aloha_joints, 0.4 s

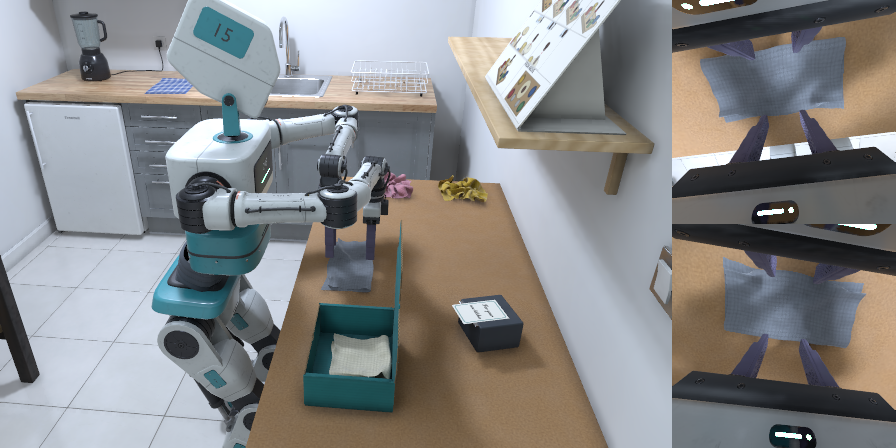R joints 91 -2 -94 78 92 -86 -100, 429 82 862, 0 0 -100, 0 100 0, 58. L joints 95 30 -98 127 90 -83 97, 312 82 862, 0 0 -100, 0 -100 0, 58. Torso joints 311. Base. Camera 458 -1298 1673, -8 88 -47, 100 10 0
[1.656, 0.525, -1.707, 2.218, 1.576, -1.456, 1.690, 0.46, 1.589, -0.042, -1.642, 1.357, 1.607, -1.509, -1.745, 0.45, 0.311, 0.000, 0.000, 0.000]

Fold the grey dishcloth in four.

[1.624, 0.521, -1.747, 2.210, 1.520, -1.427, 1.688, 0.46, 1.574, -0.041, -1.685, 1.368, 1.599, -1.464, -1.734, 0.45, 0.311, 0.000, 0.000, 0.000]
